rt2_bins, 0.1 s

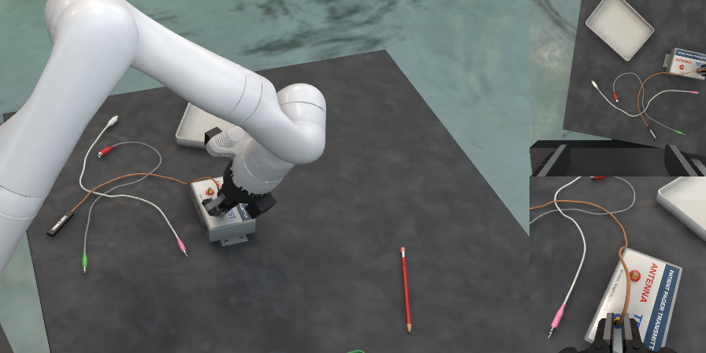R 533 -230 911, -9 50 -86, 98 19 1, 7. L 458 39 1180, 0 0 -100, 0 -100 0, 85. Camera 37 -1129 1903, 40 63 -67, 86 -51 4

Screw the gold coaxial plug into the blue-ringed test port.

0 127 128 128 128 128 107 240 128 128 128 128 128 128 0
